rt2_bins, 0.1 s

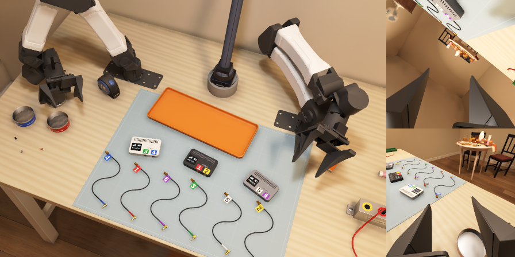R 312 -373 117, 68 69 -24, 73 -65 21, 75. L 269 317 106, 97 -13 -21, 3 90 -43, 75. Camera 889 215 1070, -53 -19 -82, -35 94 1

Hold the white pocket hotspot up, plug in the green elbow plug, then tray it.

0 128 128 128 128 128 128 0 128 128 128 128 128 128 0
